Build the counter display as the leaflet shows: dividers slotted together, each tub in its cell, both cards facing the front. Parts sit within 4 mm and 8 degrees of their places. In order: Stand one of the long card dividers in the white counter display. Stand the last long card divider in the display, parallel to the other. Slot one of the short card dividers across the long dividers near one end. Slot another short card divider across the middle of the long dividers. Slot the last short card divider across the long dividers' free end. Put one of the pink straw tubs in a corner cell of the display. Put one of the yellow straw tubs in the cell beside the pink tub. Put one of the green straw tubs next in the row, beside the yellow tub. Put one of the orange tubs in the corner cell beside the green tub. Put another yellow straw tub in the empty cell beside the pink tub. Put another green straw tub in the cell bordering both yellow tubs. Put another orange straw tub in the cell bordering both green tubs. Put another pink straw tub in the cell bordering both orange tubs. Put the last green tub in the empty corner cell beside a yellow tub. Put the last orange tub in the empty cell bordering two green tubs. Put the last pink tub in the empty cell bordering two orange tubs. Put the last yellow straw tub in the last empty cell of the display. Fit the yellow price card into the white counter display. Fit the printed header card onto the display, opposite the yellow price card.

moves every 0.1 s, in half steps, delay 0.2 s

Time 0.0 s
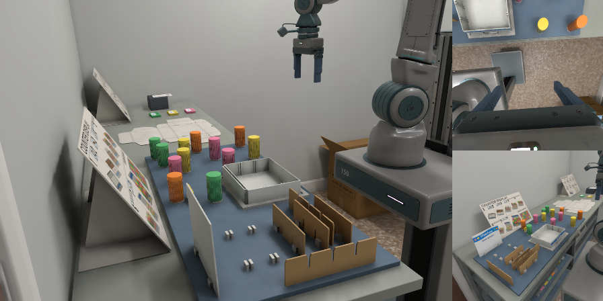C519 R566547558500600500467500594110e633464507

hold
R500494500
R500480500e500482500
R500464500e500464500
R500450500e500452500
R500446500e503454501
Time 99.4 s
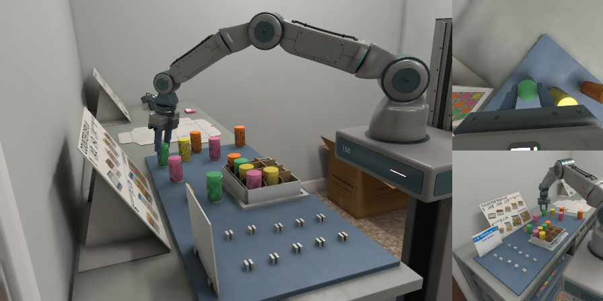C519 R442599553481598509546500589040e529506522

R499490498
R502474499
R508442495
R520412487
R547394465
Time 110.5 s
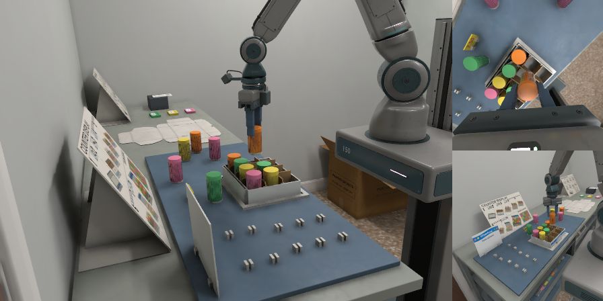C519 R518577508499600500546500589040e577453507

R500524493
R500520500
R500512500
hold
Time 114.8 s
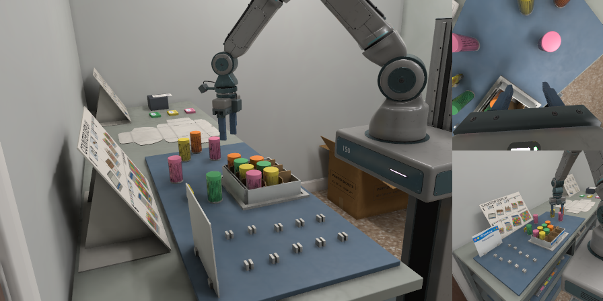C519 R497588544500600500546500589062e558468526

R468506558
R481512534
R491516515
R499520506
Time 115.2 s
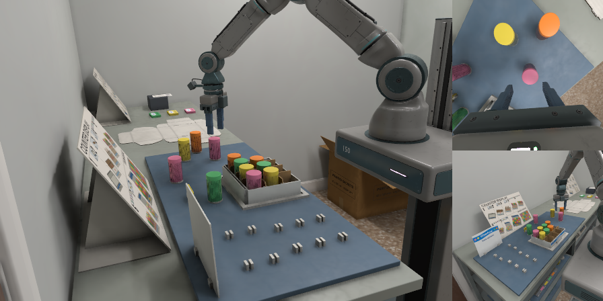C519 R488588562500600499546500589062e553477535

R500512500
R499508498
hold
hold
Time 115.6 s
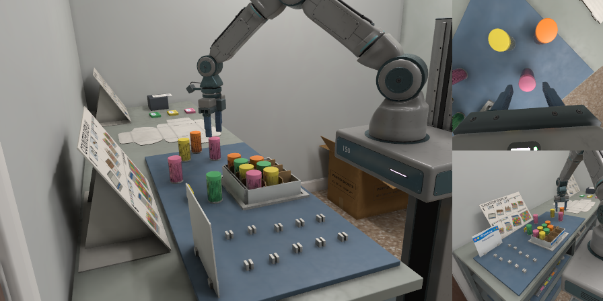C519 R487591564500600500546500589062e552480537

hold
R500508500
R498518501
R498532501
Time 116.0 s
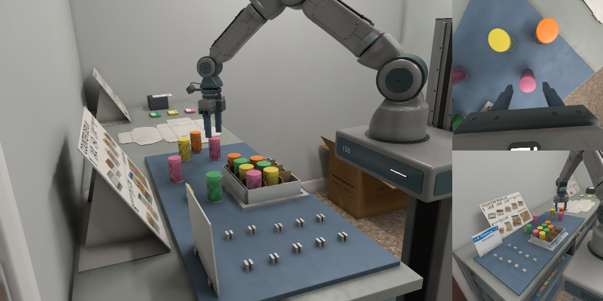C519 R486592564500600500546500589062e551480537

R498538501
R500532500
R500518500
R500506500
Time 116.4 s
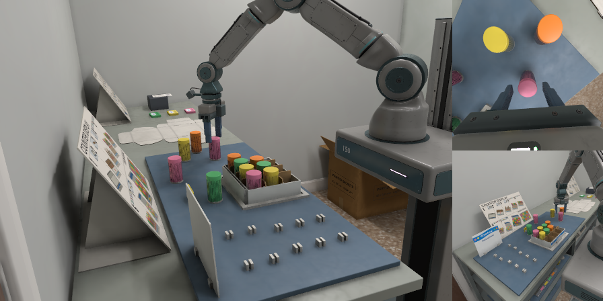C519 R486597564500600500546500589062e549483538

hold
hold
hold
R500500500500500500475
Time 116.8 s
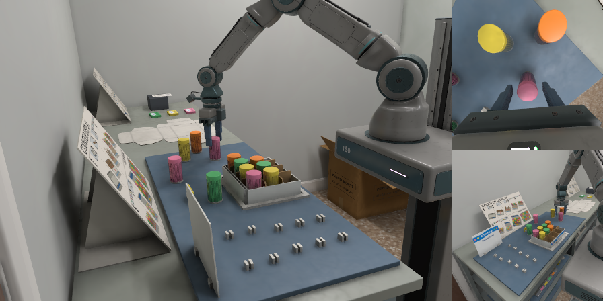C519 R486600564500600500546500589062e548484538

hold
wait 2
R499494498
R501484497
R502460496
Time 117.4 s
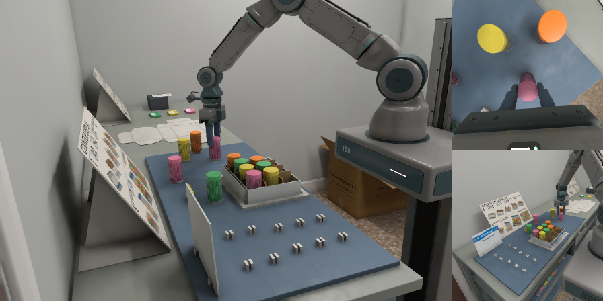C519 R486600564500600500546500589040e548484538

R508428490
R520404468
R539396435
R555414405
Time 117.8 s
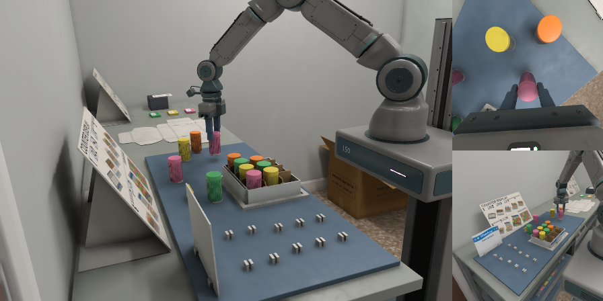C519 R487592563500600500546500589040e551480536

R567442390
R572472383
R572490383e554450447
R568498387
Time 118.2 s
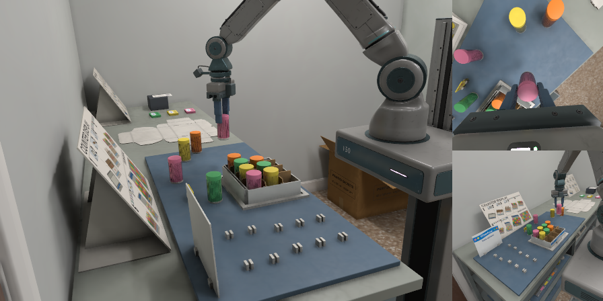C519 R496575547499600500546500589040e564464525

R562500403
R547506425
R530516450
R516528473
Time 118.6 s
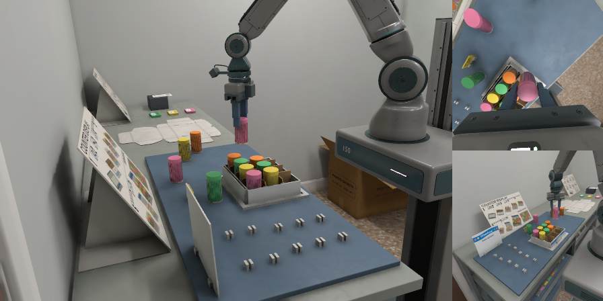C519 R510574525499600500546500589040e574455514

R507538488
R502536496
R500524500
R500512500
